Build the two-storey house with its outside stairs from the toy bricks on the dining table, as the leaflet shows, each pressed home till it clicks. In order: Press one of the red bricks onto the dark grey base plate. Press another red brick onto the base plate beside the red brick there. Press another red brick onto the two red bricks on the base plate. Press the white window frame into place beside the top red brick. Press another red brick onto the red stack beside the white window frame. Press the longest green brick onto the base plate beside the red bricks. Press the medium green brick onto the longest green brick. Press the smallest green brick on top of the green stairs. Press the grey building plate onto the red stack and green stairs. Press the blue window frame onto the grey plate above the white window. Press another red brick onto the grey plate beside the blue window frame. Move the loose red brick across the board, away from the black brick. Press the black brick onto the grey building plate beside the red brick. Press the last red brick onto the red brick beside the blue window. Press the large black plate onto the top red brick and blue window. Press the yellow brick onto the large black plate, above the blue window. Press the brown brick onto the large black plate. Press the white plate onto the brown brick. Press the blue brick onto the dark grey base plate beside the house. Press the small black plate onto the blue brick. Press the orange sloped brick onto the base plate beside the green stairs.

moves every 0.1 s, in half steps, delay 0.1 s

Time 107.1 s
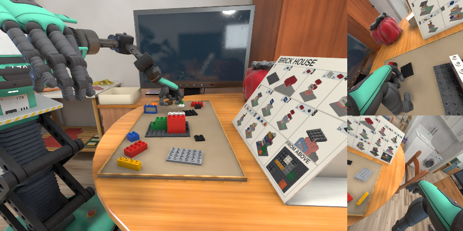C520 R454509319500600500592500460096t515488623i521606624m504607626r487607622l472604602e373485270 L494555438501600501409501458019t517477606i517429607m506456574r490460566l479461560e431486500

L514506574498564500500
L513506571498564500500
L515508572498564501500
L515508572498564501500
L516506574498564500500
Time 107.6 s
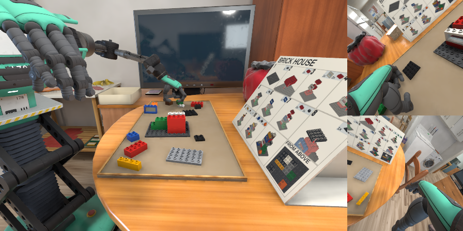C520 R454509319500600500592500460096t515488623i521606624m504607626r487607622l472604602e373485270 L497556458501600500402501518019t517477606i517429607m506456574r490460566l479461560e406492511

L516504574498564500500e485502502
L516504574498564500500t500501500e502508499
L515504572498566500500e520510495
L515504570498566500500e537506491
L516504568498564500500
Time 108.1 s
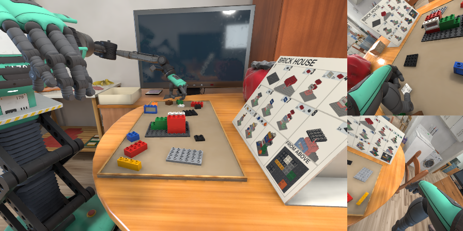C520 R454509319500600500592500460096t515488623i521606624m504607626r487607622l472604602e373484270 L501558477501600499426501567020t517478606i517429607m506456574r490460566l479461560e404493511

L514504566500562500500
L511504556500552500500
L510504544500540498500
L506506524500522498500
L502508509
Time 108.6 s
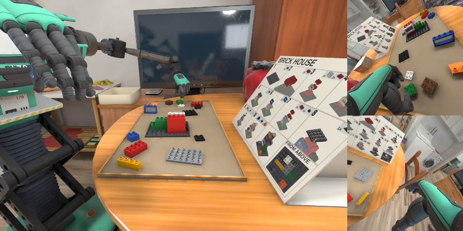C520 R454509319500600500592500460096t515488623i521606624m504607626r487607622l472604602e373484270 L504559491501600498462502592020t517478606i517429607m506456574r490460566l479461560e418491507

L498508501
L500506500
hold
hold
hold
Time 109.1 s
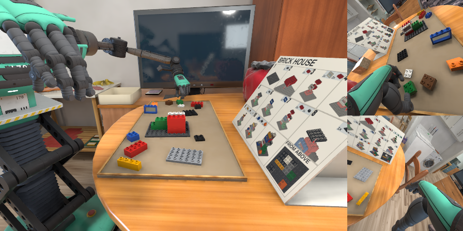C520 R454509319500600500592500460096t515488623i521606624m504607626r487607622l472604602e373484270 L505561491501600499463502593020t517478606i517429607m506456574r490460566l479461560e420490506

L498508500t500497500i500502500
L499518498t500495500i500505500
L500520500
L500514500t500497500i500505500
L500506500i500505500
Lt500498500i500500501
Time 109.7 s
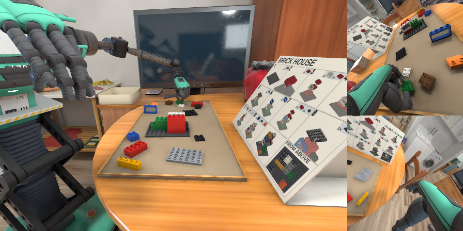C520 R454509319500600500592500460096t515488623i521606624m504607626r487607622l472604602e373484270 L505564491501600499463502593013t517474606i517433607m506456574r490460566l479461560e421489506

Lt500497500i500499500
Lt500497500
Lt500501500i500501500
Lt500500499i500504499m500500499r500500499l500500499
Lt501498499i501505498m500500497r500500497l501500497
